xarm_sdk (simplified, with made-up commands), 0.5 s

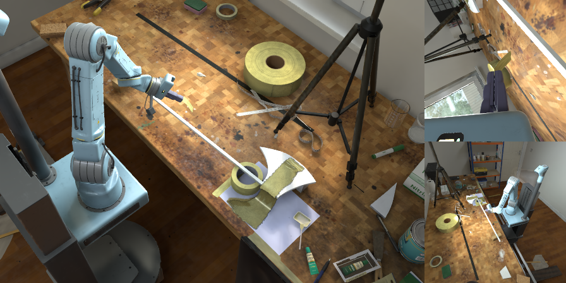R 452 39 1012, 59 -66 -47, -29 37 -88, 0. Base. Camera -213 -836 2299, 40 42 -82, 75 -66 3
arm.set_servo_cartesian([451.6, 38.5, 1012.1, -117.7, 1.6, -139.1])
arm.set_gripper_position(0)
base.move(0.0, 0.0, 0.0)

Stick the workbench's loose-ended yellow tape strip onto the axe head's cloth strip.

arm.set_servo_cartesian([478.9, -81.0, 1013.3, -119.0, 1.0, -149.6])
